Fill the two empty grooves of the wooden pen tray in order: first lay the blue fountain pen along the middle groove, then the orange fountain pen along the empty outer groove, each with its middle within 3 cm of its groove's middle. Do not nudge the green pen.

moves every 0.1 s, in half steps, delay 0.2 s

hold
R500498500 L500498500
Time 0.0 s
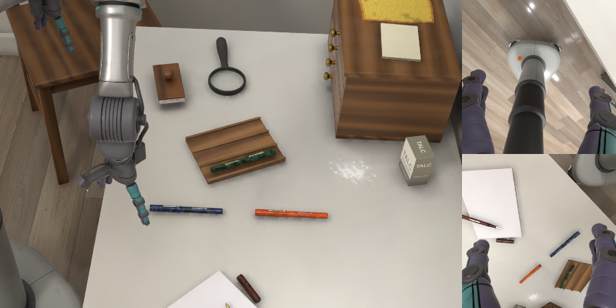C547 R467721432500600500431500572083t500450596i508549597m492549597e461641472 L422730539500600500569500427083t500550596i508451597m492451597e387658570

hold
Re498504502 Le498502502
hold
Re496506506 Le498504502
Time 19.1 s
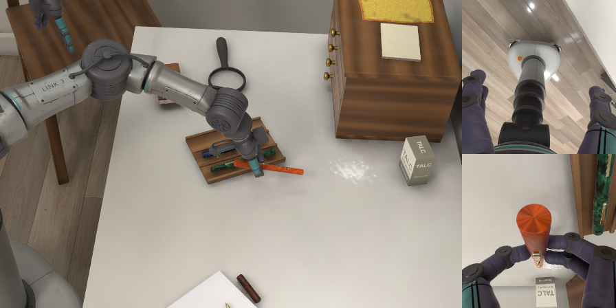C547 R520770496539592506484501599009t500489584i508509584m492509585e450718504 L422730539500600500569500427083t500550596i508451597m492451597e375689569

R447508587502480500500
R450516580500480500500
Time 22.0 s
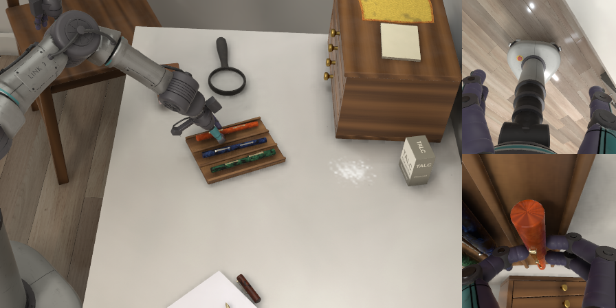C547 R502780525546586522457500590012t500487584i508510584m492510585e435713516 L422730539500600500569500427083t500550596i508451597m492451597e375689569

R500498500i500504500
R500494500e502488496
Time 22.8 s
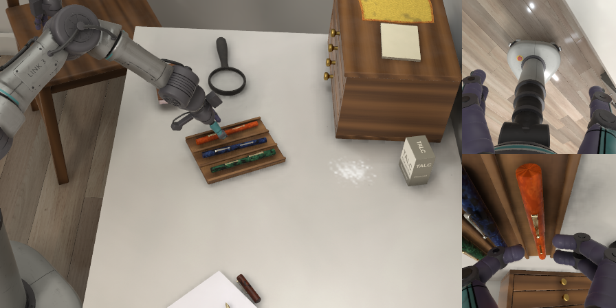C547 R502775525546586522457500590021t500483584i508516584m492516585e436709514 L422730539500600500569500427083t500550596i508451597m492451597e375689569

R464436481490500525500e481444485
R458442473486500529500e483452485
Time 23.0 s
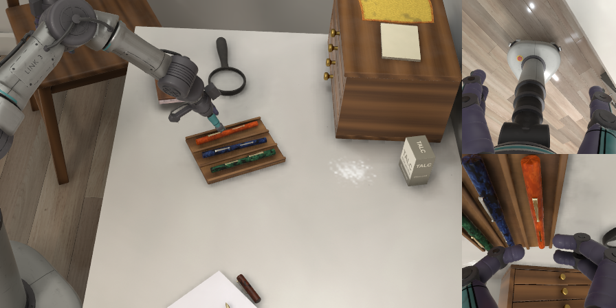C547 R500769524542588520457500590021t500483584i508516584m492516585e435703513 L422730539500600500569500427083t500550596i508451597m492451597e375689569

R456446471486500529500e485456483
R458450473486500527500e488458481
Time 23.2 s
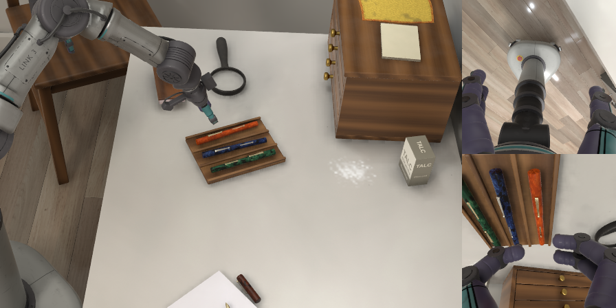C547 R496762521533593516457500590021t500483584i508516584m492516585e433697511 L422730539500600500569500428083t500550596i508451597m492451597e375689569

R470458480490500521500e494468480
R483468489493500515500e499476482
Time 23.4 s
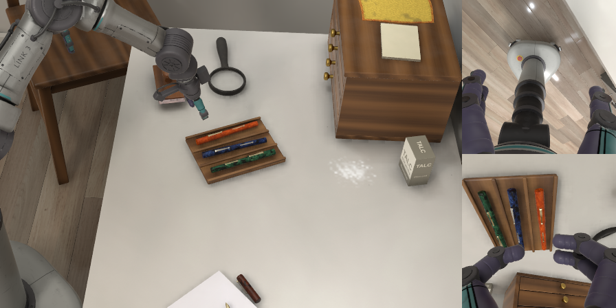C547 R491756518523597511457500590021t500483584i508516584m492516585e431692510 L422730539500600500569500427083t500550596i508451597m492451597e375689569

R492482495
hold
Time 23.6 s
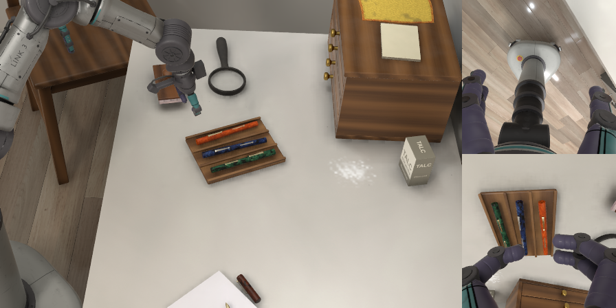C547 R488752516516598508457500590021t500483584i508516584m492516585e430688507 L422730539500600500569500427083t500550596i508451597m492451597e375689569

hold
hold
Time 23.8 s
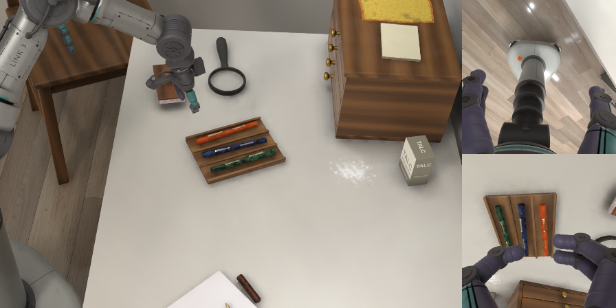C547 R487751516514599507457500590021t500483584i508516584m492516585e430686506 L422730539500600500569500427083t500550596i508451597m492451597e375689569

hold
R500498500
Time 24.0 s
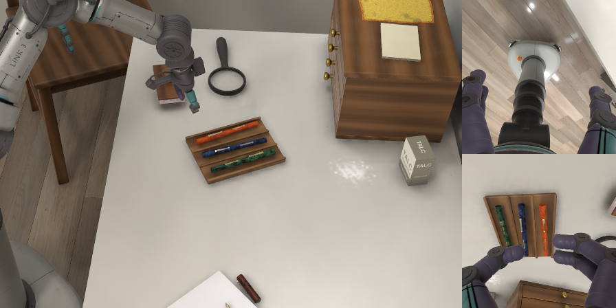C547 R487751516514599507457500590021t500483584i508516584m492516585e430686506 L422730539500600500569500427083t500550596i508451597m492451597e375689569

hold
hold
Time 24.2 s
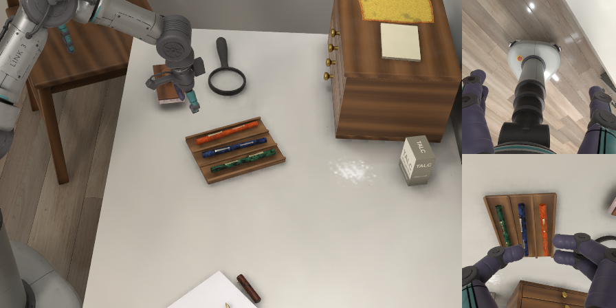C547 R487751516514599507457500590021t500483584i508516584m492516585e430686506 L422730539500600500569500427083t500550596i508451597m492451597e375689569

hold
hold
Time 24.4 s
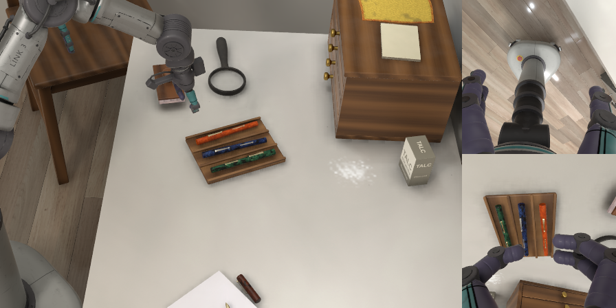C547 R487750516515599507457500590021t500483584i508516584m492516585e430686506 L422730539500600500569500427083t500550596i508451597m492451597e375689569

done
